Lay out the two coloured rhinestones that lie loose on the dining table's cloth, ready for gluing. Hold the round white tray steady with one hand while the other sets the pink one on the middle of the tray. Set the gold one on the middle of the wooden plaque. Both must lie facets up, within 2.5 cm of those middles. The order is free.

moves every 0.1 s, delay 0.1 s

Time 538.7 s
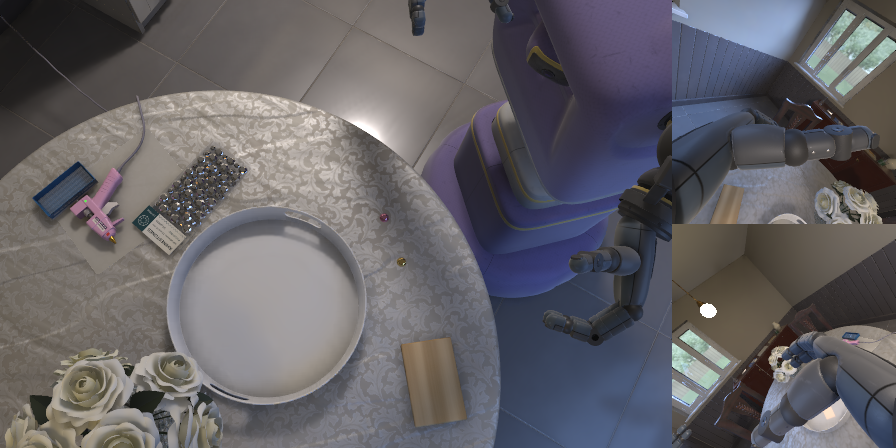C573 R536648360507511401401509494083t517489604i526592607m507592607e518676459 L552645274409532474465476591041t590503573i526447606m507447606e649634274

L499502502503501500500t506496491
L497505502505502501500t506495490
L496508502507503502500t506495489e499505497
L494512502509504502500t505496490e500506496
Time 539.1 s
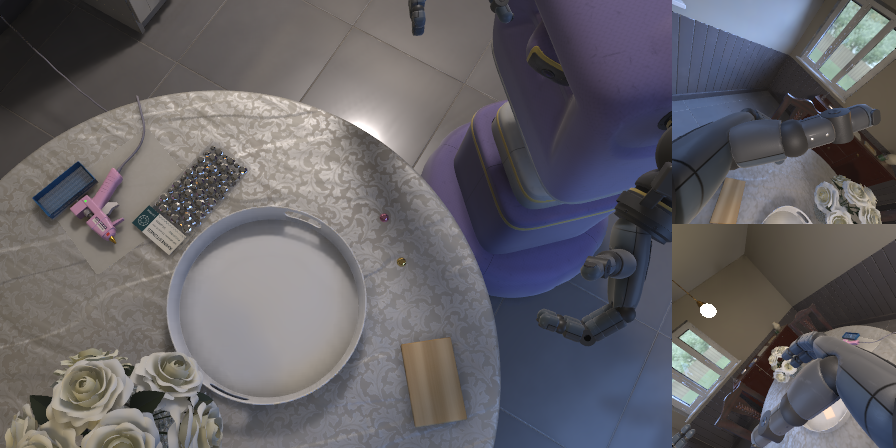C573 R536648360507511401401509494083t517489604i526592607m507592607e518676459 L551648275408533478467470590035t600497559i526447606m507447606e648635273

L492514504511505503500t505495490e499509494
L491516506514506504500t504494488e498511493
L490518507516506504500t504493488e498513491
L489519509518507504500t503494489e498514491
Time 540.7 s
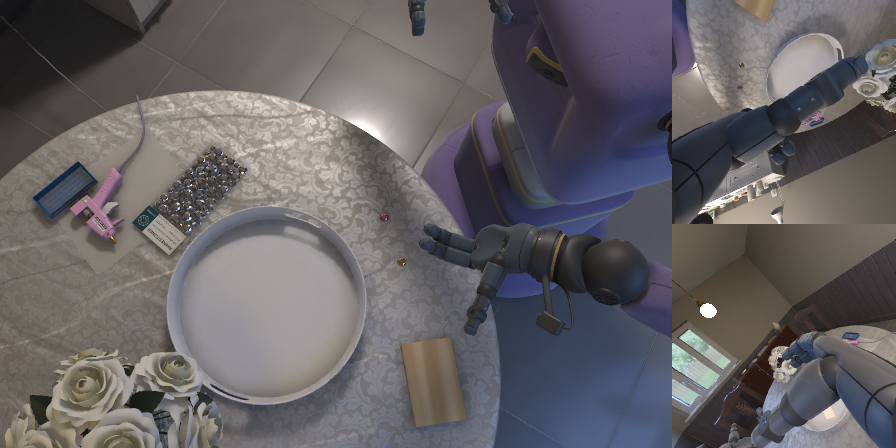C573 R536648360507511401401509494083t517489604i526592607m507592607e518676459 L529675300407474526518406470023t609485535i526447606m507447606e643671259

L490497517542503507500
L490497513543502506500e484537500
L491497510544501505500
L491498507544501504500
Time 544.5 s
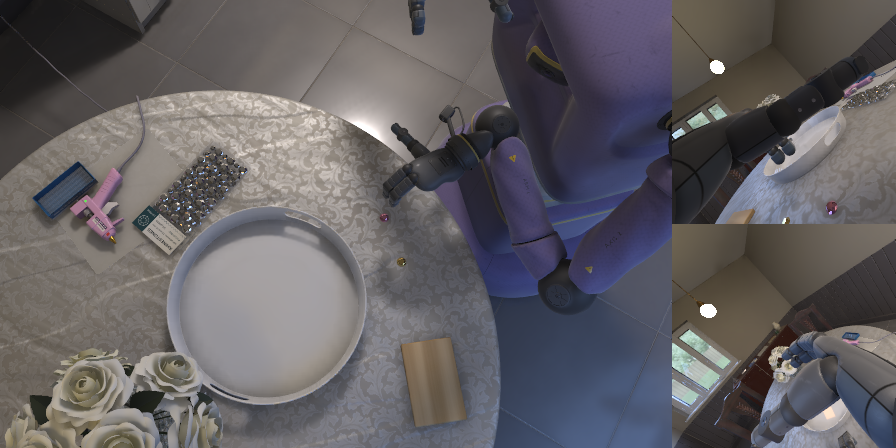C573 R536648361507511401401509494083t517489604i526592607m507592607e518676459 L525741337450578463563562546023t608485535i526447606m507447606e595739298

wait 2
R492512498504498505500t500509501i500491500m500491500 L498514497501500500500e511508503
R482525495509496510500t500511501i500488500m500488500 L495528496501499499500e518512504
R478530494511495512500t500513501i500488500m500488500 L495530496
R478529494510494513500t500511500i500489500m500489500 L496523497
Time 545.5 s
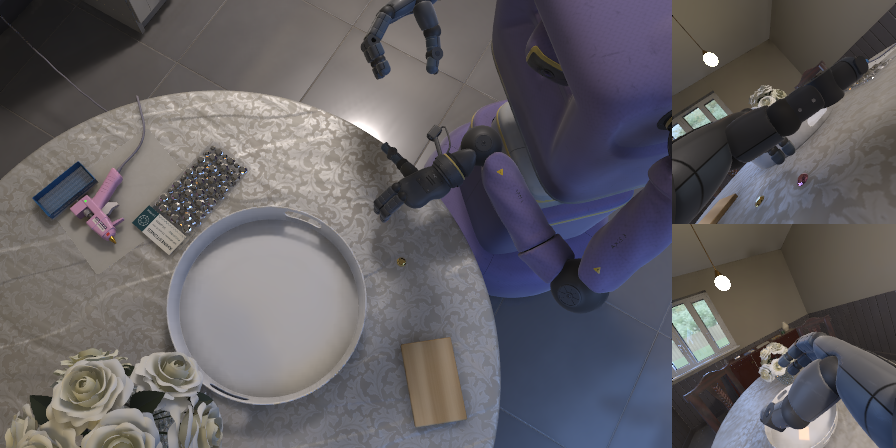C573 R521670356512537408403482481049t517510606i526575607m507575607e519683469 L523757335451579464564561547023t608485535i526447606m507447606e602743299

R479529493510494513500t500496500i500499500m500499500
R478529493511495513500
R479529493511495513500
R479529493510495512500t500496500
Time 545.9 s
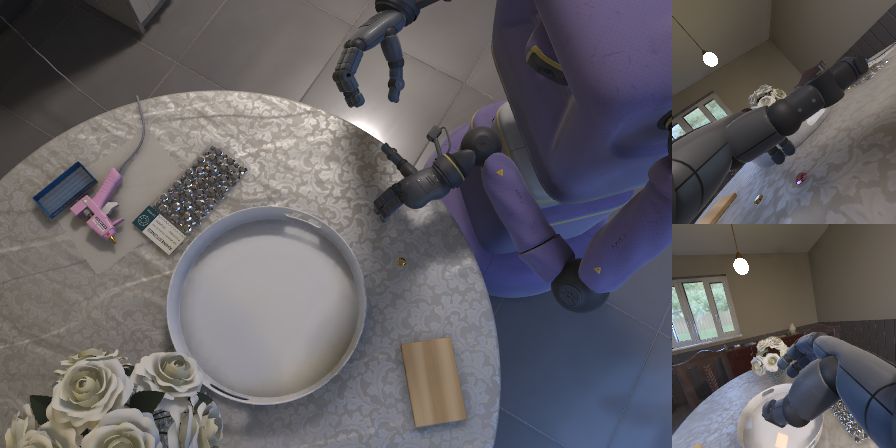C573 R511683353510553416411467469046t517510606i526572607m507572607e519684471 L523757335451579464564561547023t608485535i526447606m507447606e602743299

R479529493510495512500
R479529494511494513500e498493493
R479529494511494513500e498492490
R479529493510495513500e498495487
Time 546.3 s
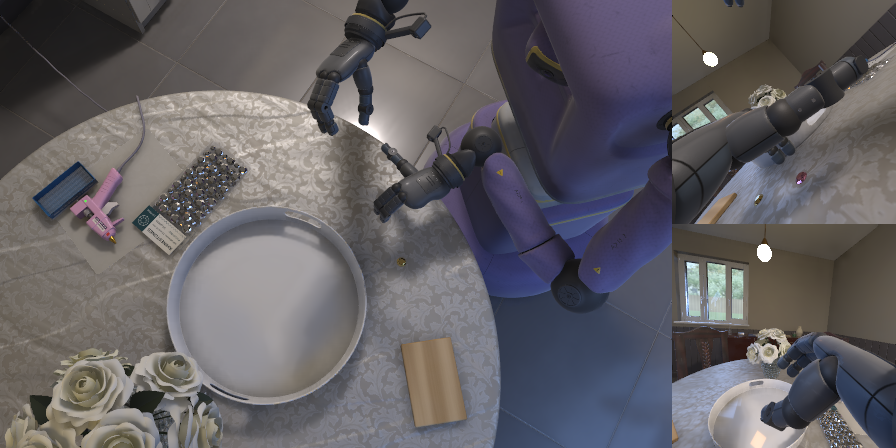C573 R501697350505567426421457456049t517508606i526572607m507572607e519683469 L523757335451579464564561547023t608485535i526447606m507447606e602743299

R480530493510495513500
R480530493511495513500e499502483
R479529493511495513500e499505482
R480530493510495513500e499507480
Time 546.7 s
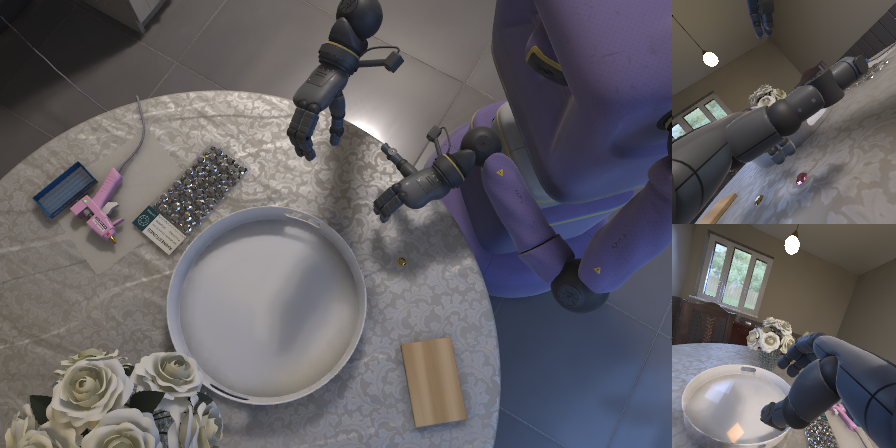C573 R491711346496577437435450443049t517508606i526572607m507572607e518682463 L523757335451579464564561547023t608485535i526447606m507447606e602743299

R479530493510495512500e500507479
R479529493510495512500e501506477
R479531493511495513500e502508474
R479533491510495513500e503511469
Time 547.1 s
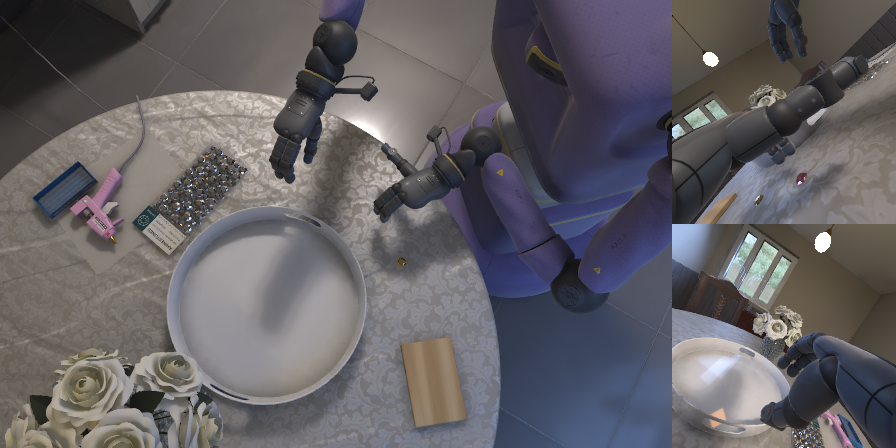C573 R481725343485584448449449431049t517508606i526572607m507572607e519684455 L523757335451579464564561547023t608485535i526447606m507447606e602743299

R481535485507496509500e507516463
R484537481505498505500e510517457
R490536485502499503500e512518461
R495532491e512519472
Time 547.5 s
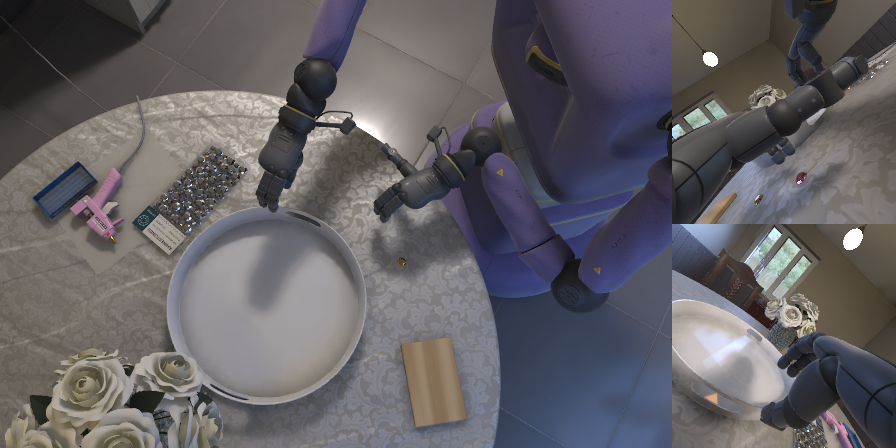C573 R473741336478587456459450423049t517508606i526572607m507572607e521690440 L523757335451579464564561547023t608485535i526447606m507447606e602743299

R499525498
R501519500
R501509501
hold
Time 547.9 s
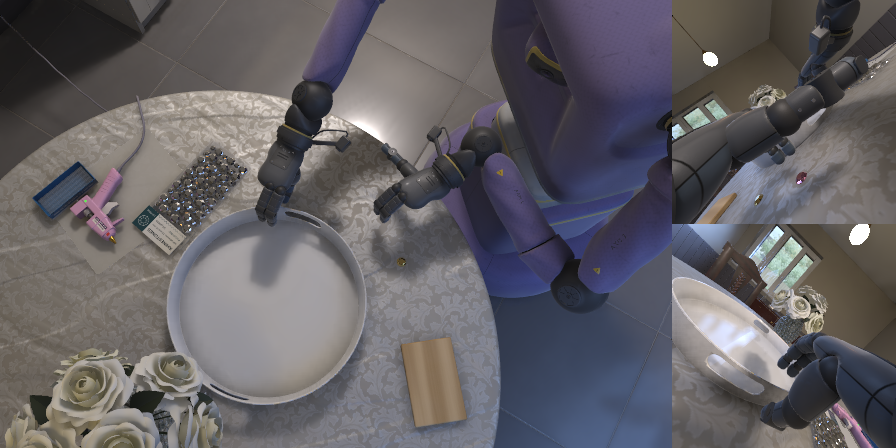C573 R472752334477586455460450424049t517508606i526572607m507572607e525698432 L523757335451579464564561547023t608485535i526447606m507447606e602743299

hold
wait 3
R502498502
R503497503
R503497502
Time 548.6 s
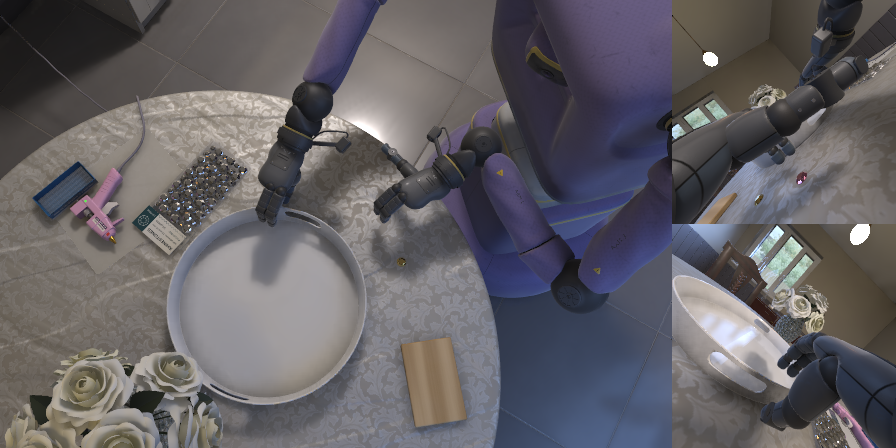C573 R472752334477587455459450424049t517508606i526572607m507572607e526698432 L523757335451579464564561547023t608485535i526447606m507447606e602743299

hold
R502498501
hold
R502499502t500505500i500495500m500495500
R502502501
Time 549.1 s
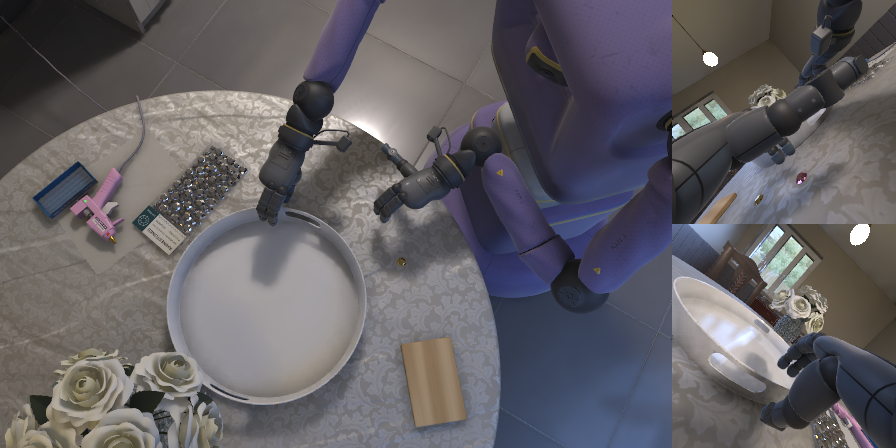C573 R472751335477586455459450424049t517508606i526572607m507572607e525698433 L523757335451579464564561547023t608485535i526447606m507447606e602743299

R502505501i500495500m500495500
R502507501t500504500i500495500m500495500
R502506502t500504500i500494500m500494500
R502503501t500504500i500494500m500494500
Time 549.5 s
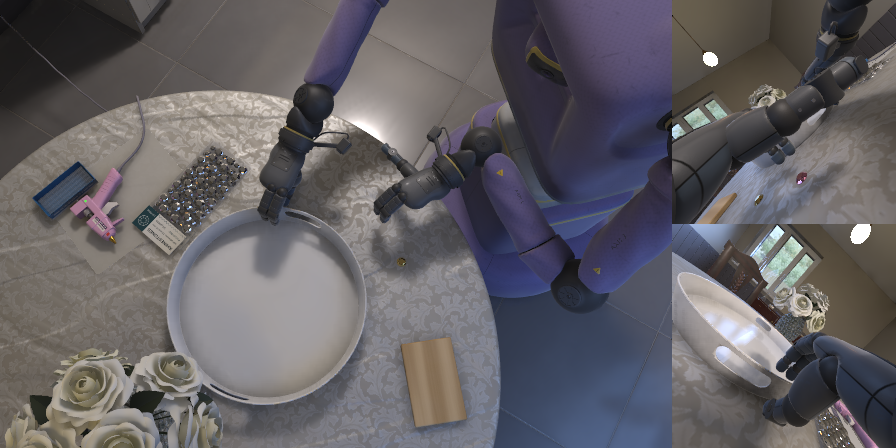C573 R472754335477587455459450424037t517513606i526566607m507566607e526700432 L523757335451579464564561547023t608485535i526447606m507447606e602743299

Rt500504500i500494500m500494500
Rt500504500i500494500m500494500
Rt500505500i500494500m500494500
Rt500505500i500494500m500494500
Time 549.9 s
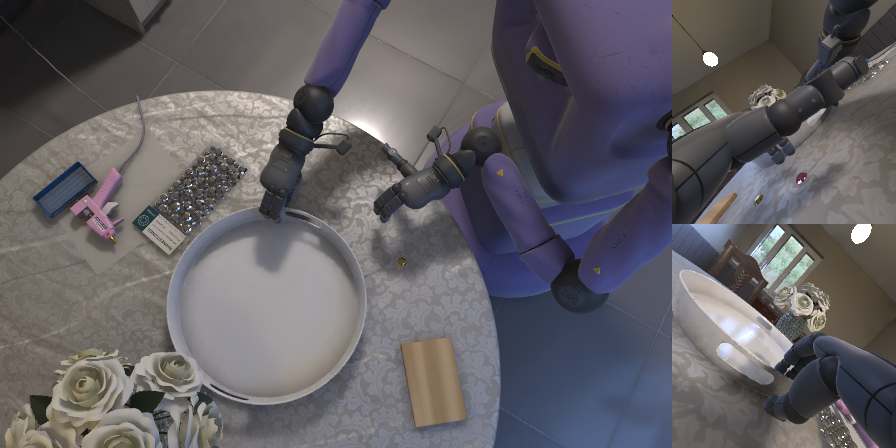C573 R472755335477586455459450424024t517518606i526558607m507558607e527701431 L523757335451579464564561547023t608485535i526447606m507447606e602743299

Rt500505500i500494500m500494500 L500500500
Rt500505500i500494500m500500499 L499502499
Rt500505500i500494500 L498504498
Rt500506500i500494500 L498504498
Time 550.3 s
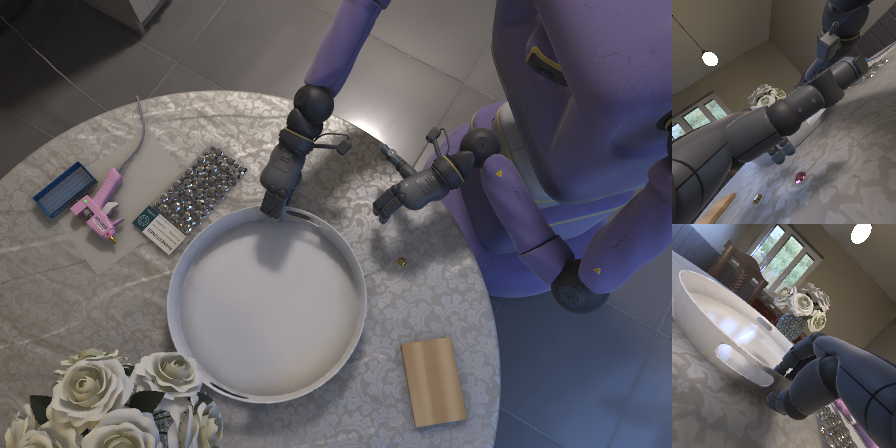C573 R472755334477586455459450424014t517524606i526553607m507553607e527701431 L522758334451579464564561547023t608485535i526447606m507447606e602743299

Rt500506500 L498503499
Rt500506500 L498503499
Rt499506500 L498503499
Rt500501500 L499504499
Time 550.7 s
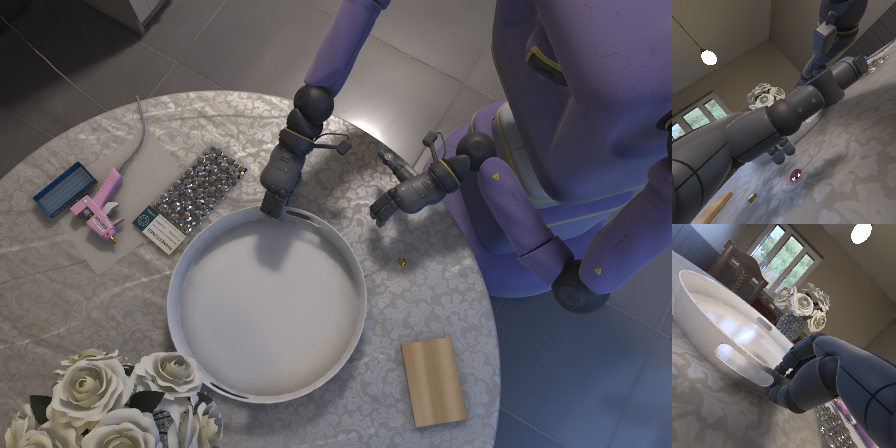C573 R472755334477586455459450424008t517529606i526553607m507553607e527701431 L521760333451579464564561547023t608485535i526447606m507447606e602743299

Rt500500499 L500504499
Rt500507498i500496499m500497499 L500503500
Rt501511496i500493497m500496498 L500503501
Rt501509498i500495498m500497499 L501503501
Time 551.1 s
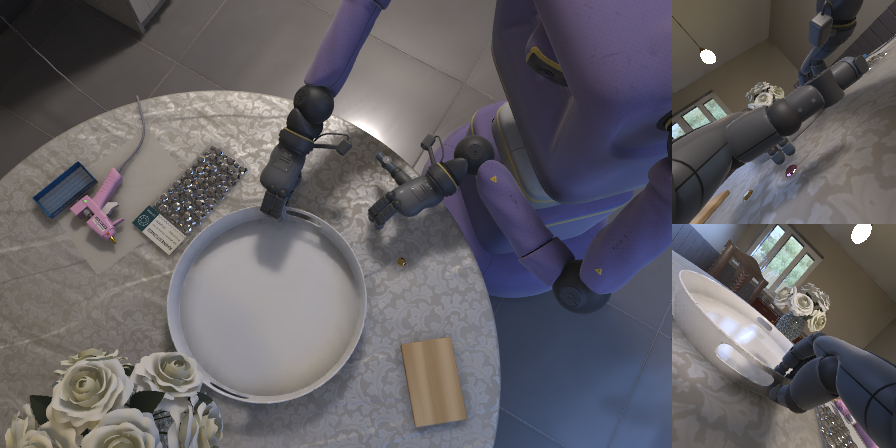C573 R472755334477587455459450424006t517531606i526552607m507552607e527701431 L520762333451579464564561547023t608485535i526447606m507447606e603743299

Rt501509498i500495498m500497499 L501503501
Ri500494498m500496499 L501503500
Rt502511496i500493497 L501503501
Rt502512496i500492497m500495498 L501503501
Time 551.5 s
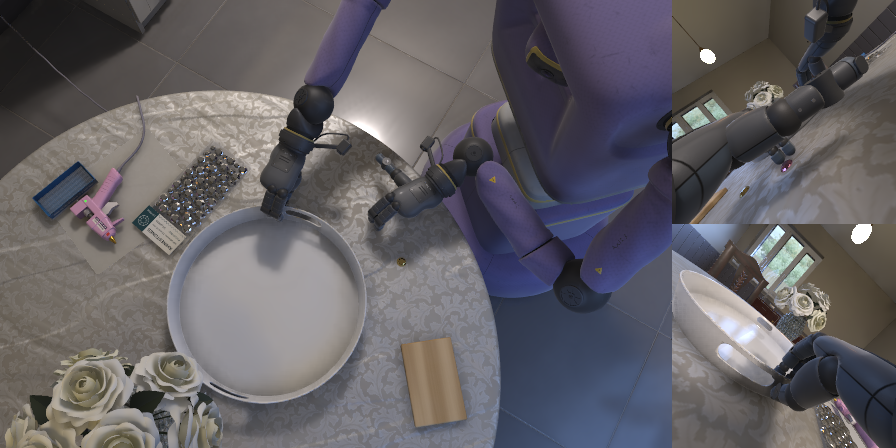C573 R472755335477587455460450423005t516532606i526552607m507552607e527701431 L520764333451579464564561547023t608485535i526446606m507446606e603744300

Rt502513495 L501499500
Ri500491496 L501498500i500501501m500501501
Rm500495498 Li500502501m500502501
hold
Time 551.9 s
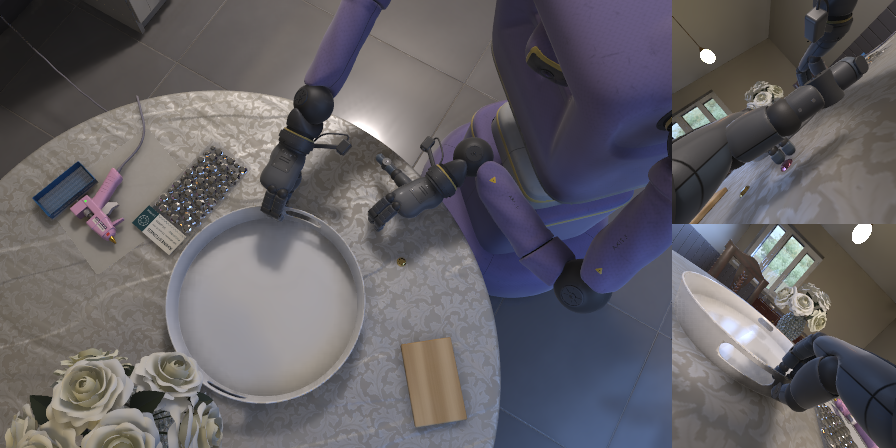C573 R472755335477587455460450423004t516532606i526552607m507552607e527701431 L521764333451579464564561547023t608485535i526446607m507446607e603744300

hold
Li500501499m500501499
Li500500498m500500498
L502500500
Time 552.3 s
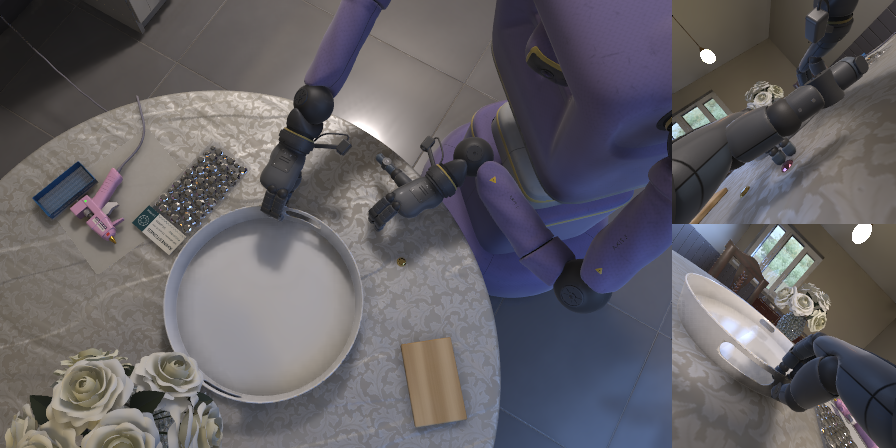C573 R472755335477587455460450423003t516532606i526551607m507552607e527701431 L521764333451579464564561547022t608485535i526447607m507447607e603744300

L503500500i500499498m500499498
L509500504
L514499509i500499500m500499500
L517499512i500500502m500500502
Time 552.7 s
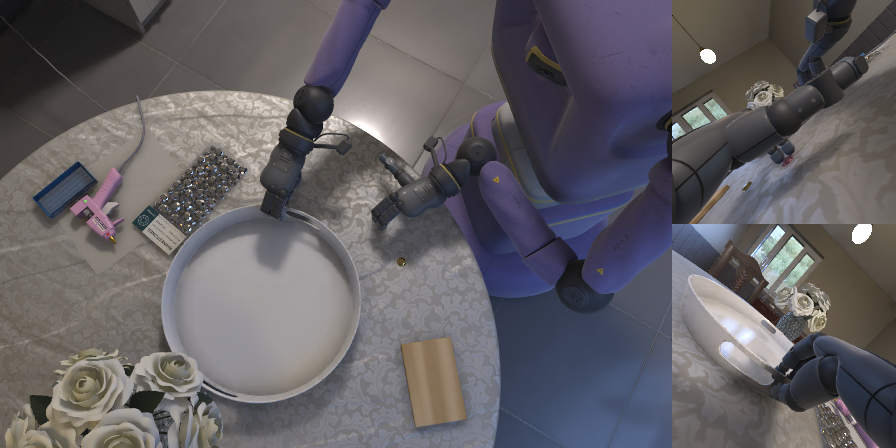C573 R472755335477587455460450423003t516533605i526551606m507551606e527701431 L523764334451579464564561547024t608485535i526446605m507446605e604744299

L517500512i500502502m500502502
L517500512i500502502m500502502
L517501512i500504501m500504501
L517501513i500506500m500506500
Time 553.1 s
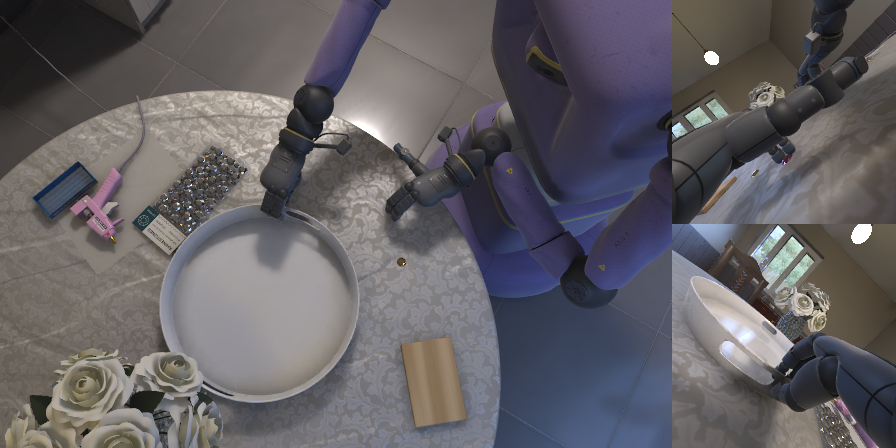C573 R472755335477587455460450423003t516533605i526551606m507551606e527701431 L530764339450579464563562547025t608485535i526445608m507445608e607746302

L517501513i500508497m500508497
L517501512
L518502512i500504497m500504497
L516502511i500501497m500501497
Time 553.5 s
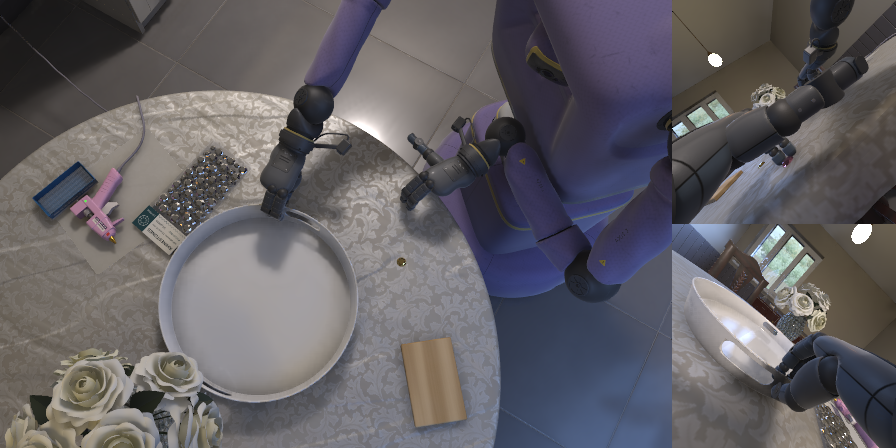C573 R472755335477587455460450423003t517533605i526551606m507551606e527701431 L537764344450579463563562547021t608485535i526448607m507448607e610749305

L514501510i500499498m500499498
L509500506i500499498m500500498
Lm500499499
Li500499501m500499501
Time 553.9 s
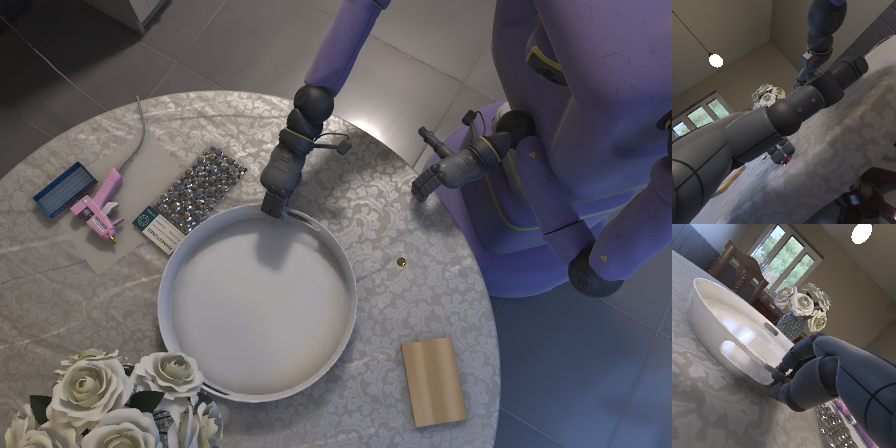C573 R472755335477587455460450423003t517533605i526551606m507551606e527701431 L541764347451579464564561547023t608485535i526447605m507447605e613750307

Li500499503m500500503
Li500503502m500503502
L500498501i500504502m500504502
L500497500e503501502
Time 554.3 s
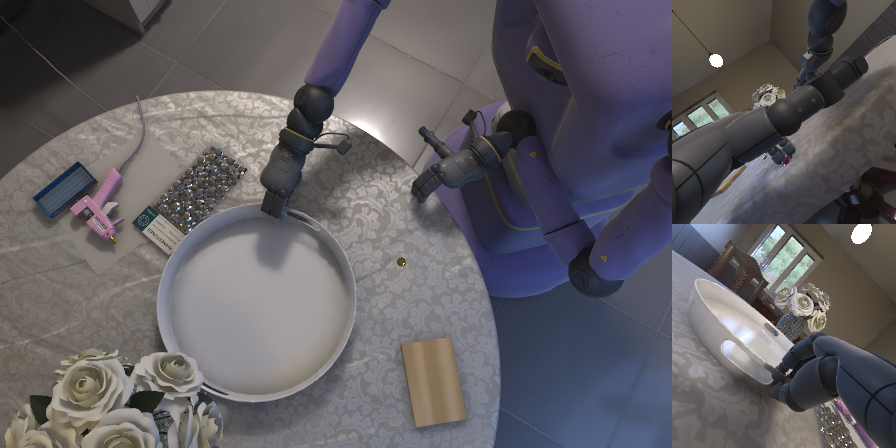C573 R472755335477587455460450423003t517533605i526551606m507551606e527701431 L541764347451579464564561547023t608485535i526447607m507447607e613750307

Li500502500
Li500500499m500500499
Li500496498m500496498
Li500493499m500493499
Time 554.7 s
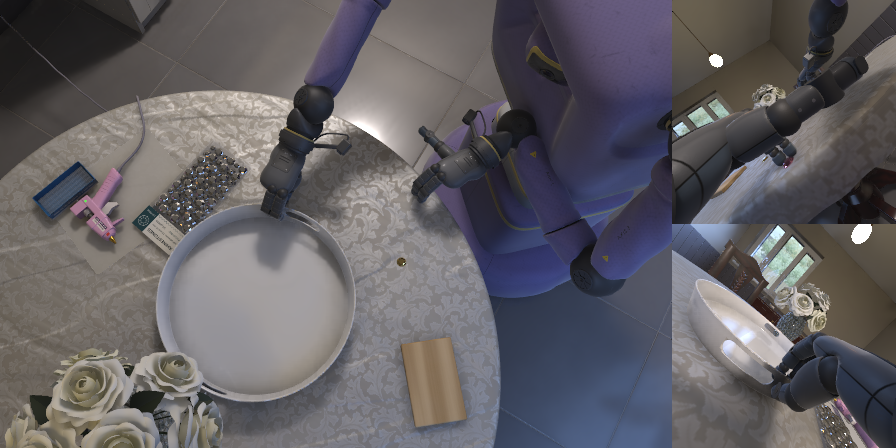C573 R472755335477587455460450423002t517533605i526551606m507551606e527701431 L541763347451579464564561547021t608485535i526448608m507448608e614750308

Lt498498510i500496499m500496499
Lt496501517i500501500m500501500
Lt495502516
Rt503512496 Lt495504514i500503500m500503500
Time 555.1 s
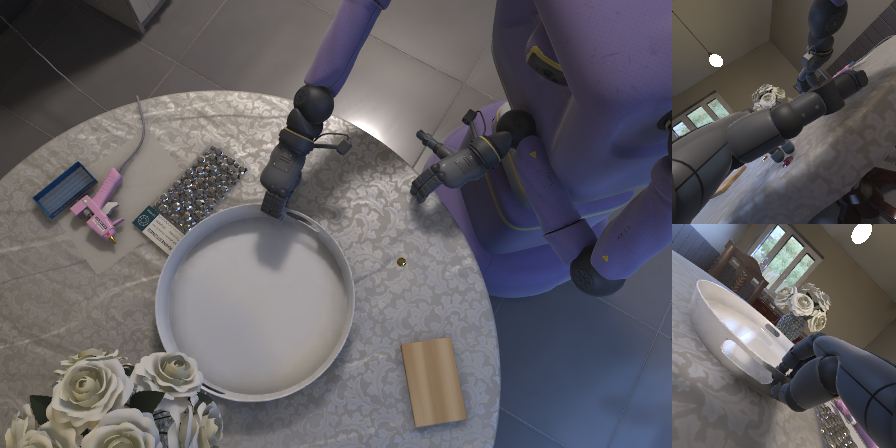C573 R472755335477587455460450423002t517533605i526551606m507551606e527701431 L541763347451579464564561547025t606485547i526444606m507444607e614750308

Lt494505512
Lt494505511
Lt494505510
Lt495504508
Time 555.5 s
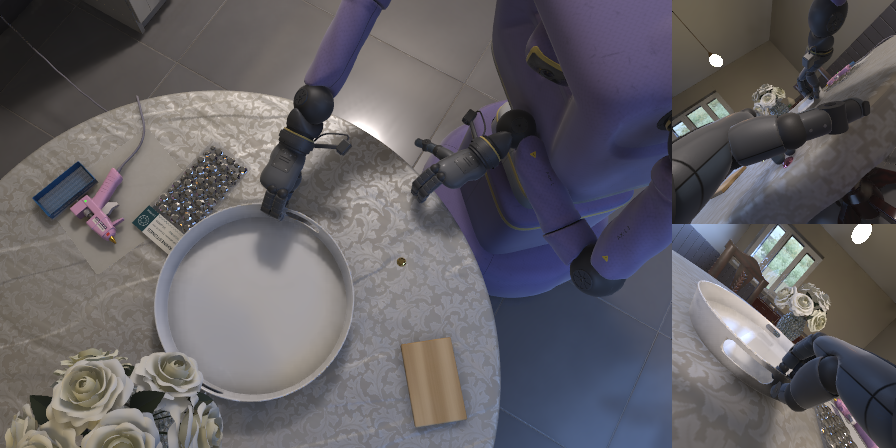C573 R472755335477587455460450423002t517533605i526551606m507551606e527701431 L541763347451579464564561547029t599491562i526447606m507447606e614750308

Lt495504508
Lt495503507
Lt495503507
Lt494503507
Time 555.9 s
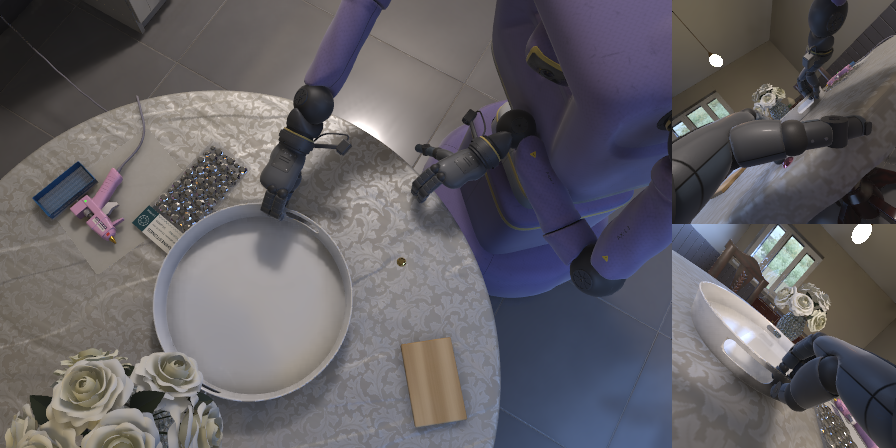C573 R472755335477587455460450423002t517533605i526551606m507551606e527701431 L541763347451579464564561547033t593496571i526447606m507447606e614750308

Lt494503507
Lt493503507
Lt493503507
Lt490503508
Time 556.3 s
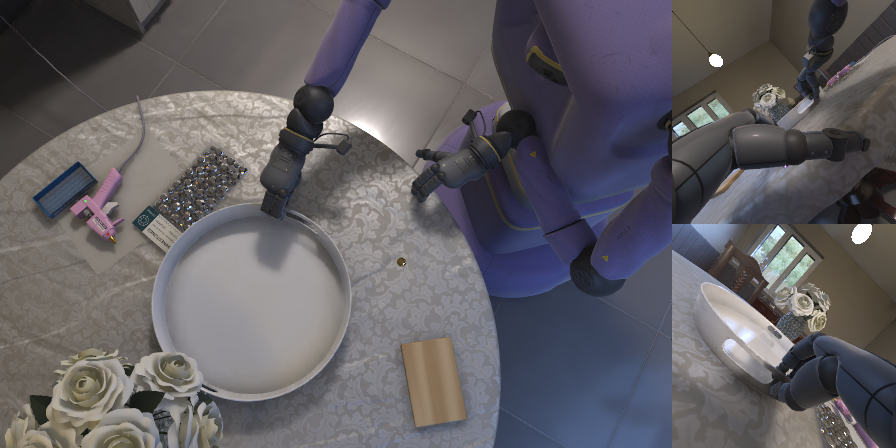C573 R472755335477587455460450423002t517533605i526551606m507551606e527701431 L541763347451579464564561547037t586499579i526447606m507447606e614750308

Lt489503509
Lt488503508
Lt487503508
Lt487502507
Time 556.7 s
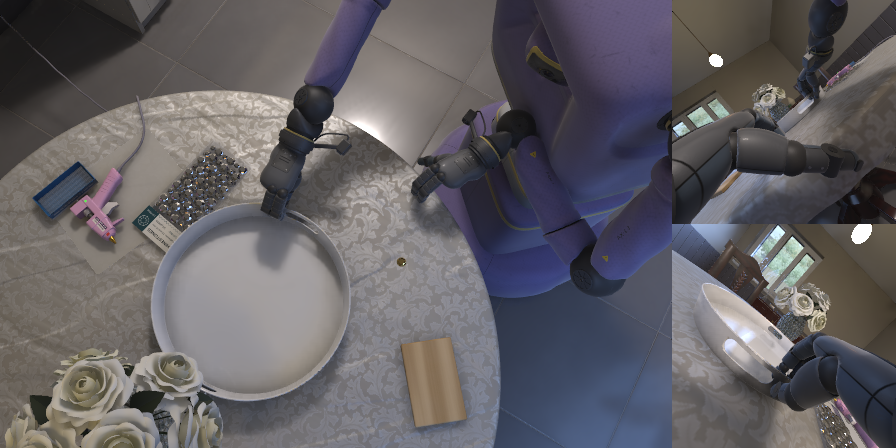C573 R472755335477587455460450423002t517533605i526551606m507551606e527701431 L541763347451579464564561547041t572503591i526447606m507447606e614750308

Lt486502507
Lt486502506
Lt485502506
Lt485501505
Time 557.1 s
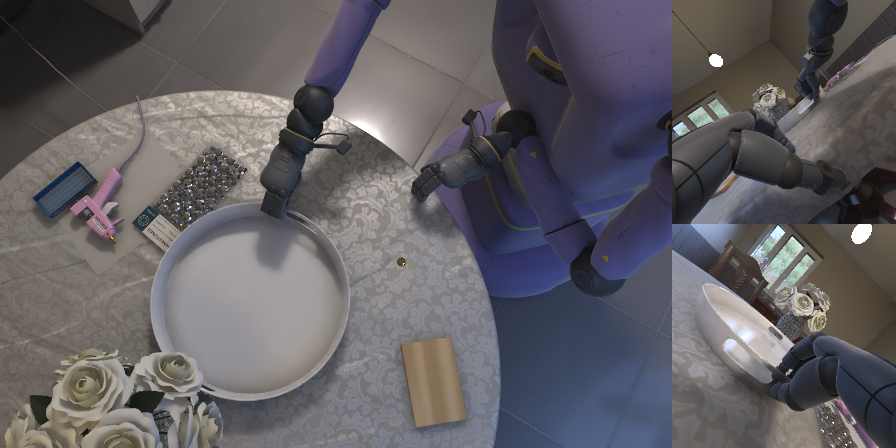C573 R472755335477587455460450423002t518533605i526550606m507550606e527701431 L541763347451579464564561547044t555506599i526447606m507447606e614750308

Lt485500504
Lt485500503
Lt485500502
Lt485499502
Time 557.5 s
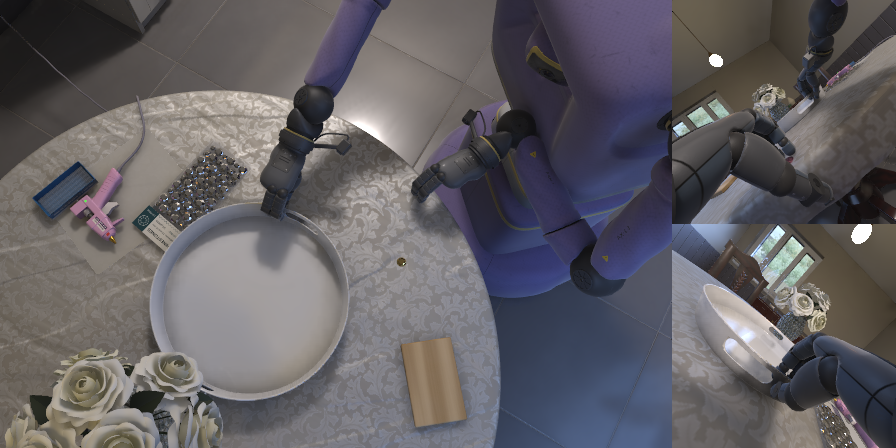C573 R472755335477587455460450423002t518533605i526550606m507550606e527701431 L541763347451579464564561547044t536506604i526447606m507447606e614750308

Lt488499501
L501499501t494499500
Lt494499500e504502503
Lt494500500
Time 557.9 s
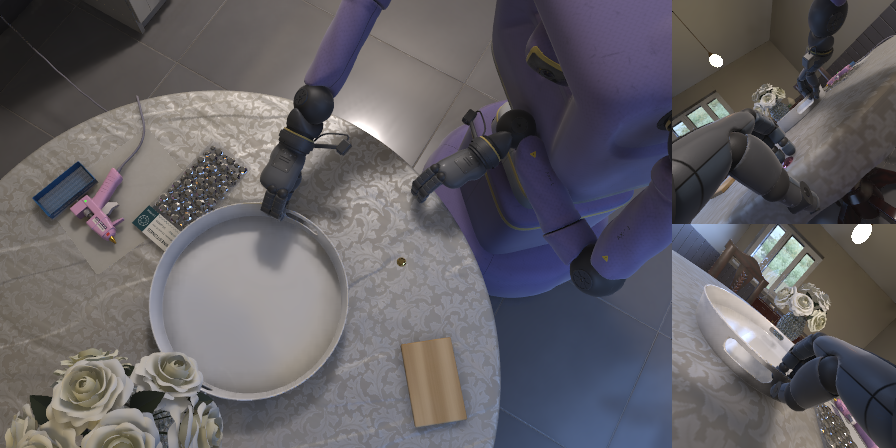C573 R472755335477587455460450423002t518533605i526550606m507550606e527701431 L541763347451579464564561547043t522505606i526447606m507447606e614750308

Lt495500500
Rt501512496m500496498
hold
Lt500499500
Lt498496500
Lt497488501
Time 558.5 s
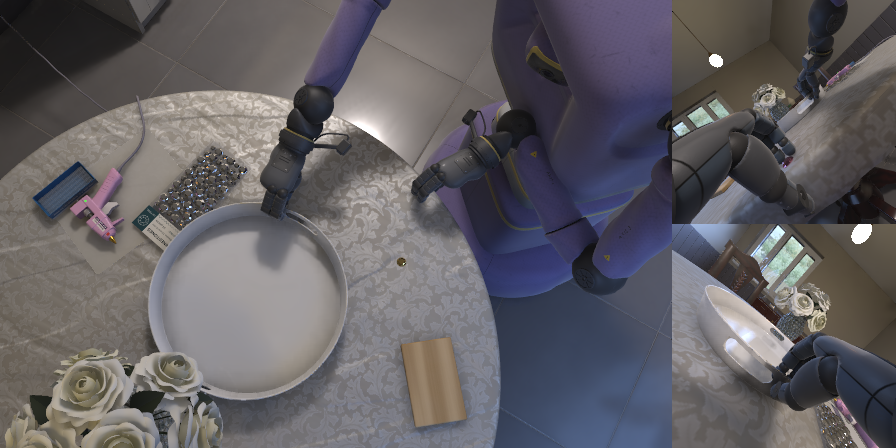C573 R472755335477587455460450423001t517533606i526550606m507550606e527701431 L541763347451579464564561547043t517505606i526447606m507447606e615751309

Lt496490501
Lt498490501
Lt499491501
Lt498490500
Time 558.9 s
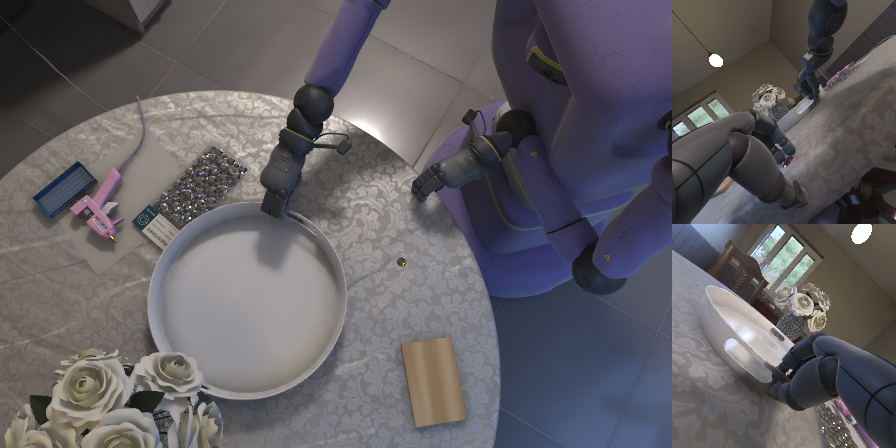C573 R472755335477587455460450423001t517533606i526550606m507550606e527701431 L541764347451579464564561547034t514496607i526447606m507447606e615751309

Lt497490500
Lt497490500
Lt497490500
Lt498490500
Lt499490500
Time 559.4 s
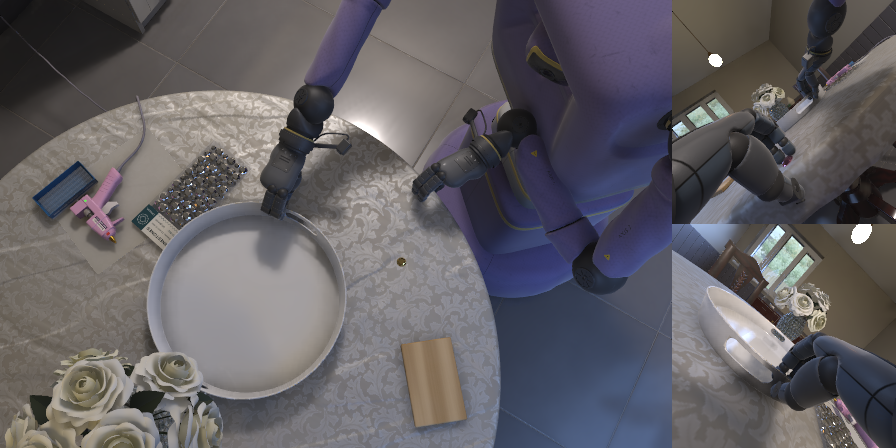C573 R472755335477587455460450423001t517533606i526550606m507550606e527701431 L541764348451580464564561547031t512493607i526447606m507447606e615751309

Lt501491500
Lt502491500
R502499501500498500500t501517493i500489495m500494497 Lt503491500
R503499501500494500500t501518492
R502498501500492500500t501518492 Lt503492500
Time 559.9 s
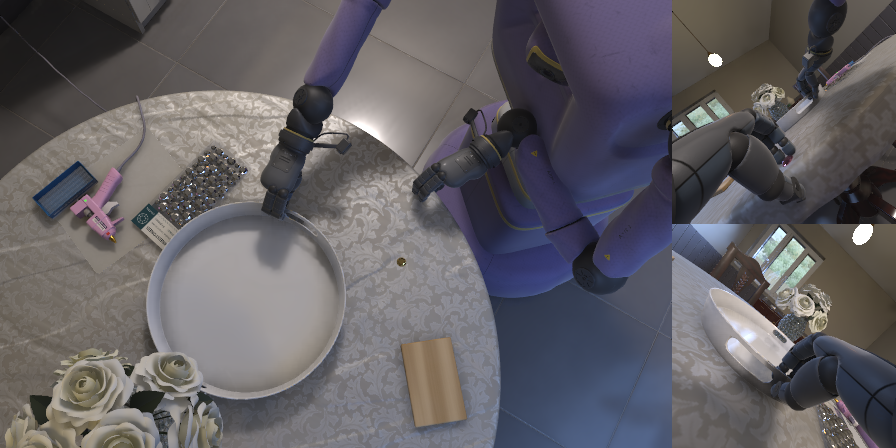C573 R473755335478587455462450422000t517534605i526550606m507550606e527700430 L542764347451580464564561547030t514492607i526447606m507447606e615751309

R503498501500491500500i500489495
R505498501500491500500m500494498
R507498501500491500500 Lt501491500
R508498501500494500500i500489495
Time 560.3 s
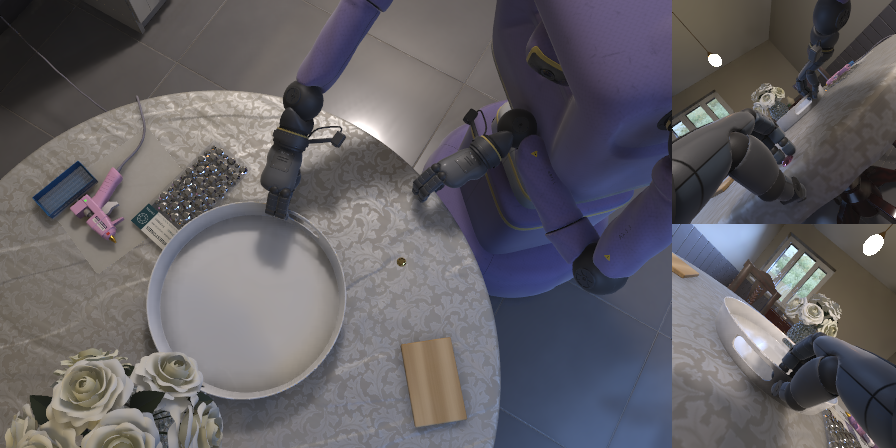C573 R474755334484586452473450418000t517535605i526549605m507549606e528698426 L542764347451580464564561547030t514493607i526447606m507447606e615751309

R510498500500497500500
R510498500e497501508 Lt500491501i500500501m500500501
R510498500e497502508
R509498500e497501506 Lt500491500
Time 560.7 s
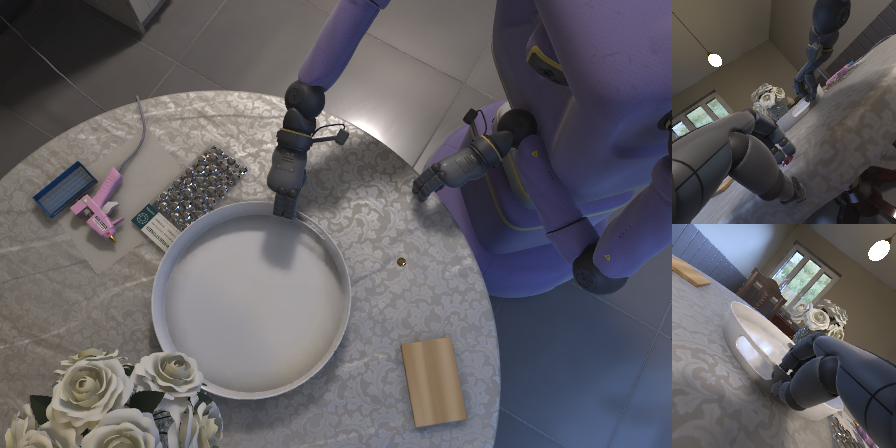C573 R477755334486587452476450417000t518535605i526549606m507549606e527697427 L542764347451580464564561547031t514493607i526446607m507446607e615751309

R509498499
R507498499 Li500500499m500500499
R507498500 Li500499499m500499499
R506498501i500488494 Li500498499m500498499
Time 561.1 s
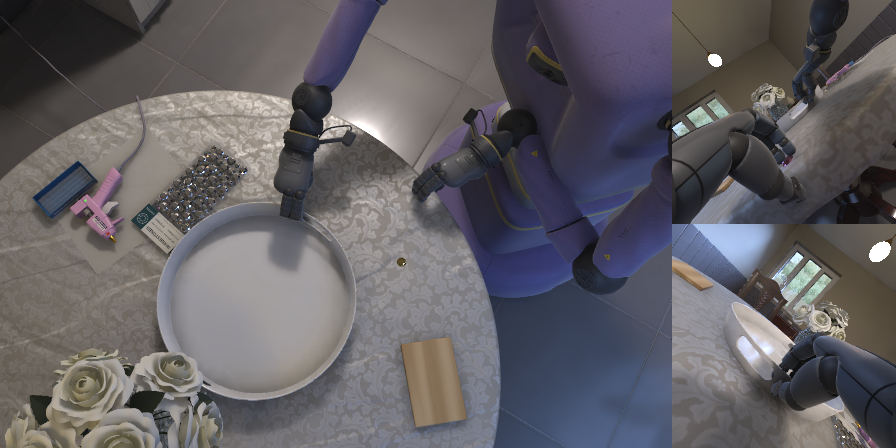C573 R480755333486587452476450417000t518535605i526549606m507549606e526697430 L542764348451580464564560547031t513492607i526446607m507446607e615751309

Li500499499m500499499
R503498500 Li500501500m500501500
R502498500
hold
